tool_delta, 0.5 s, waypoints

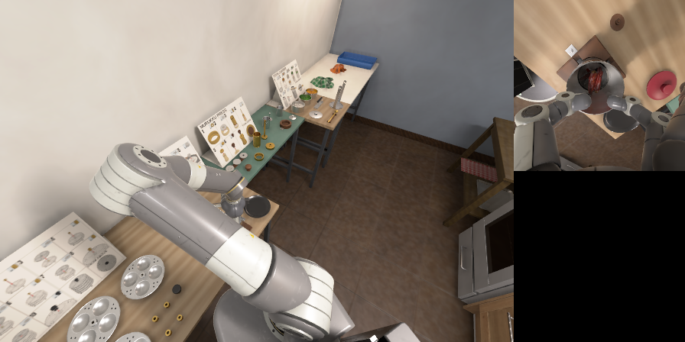R -109 847 487, -10 99 9, -22 -11 97, 24, tips 0 -25 158, 30 124 157, 0 22 160, -30 122 159. Base. Camera 976, 0 74 67, 100 0 0

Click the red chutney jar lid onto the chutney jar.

R476527477493497479520t500490500i500499501m500510500r500503497
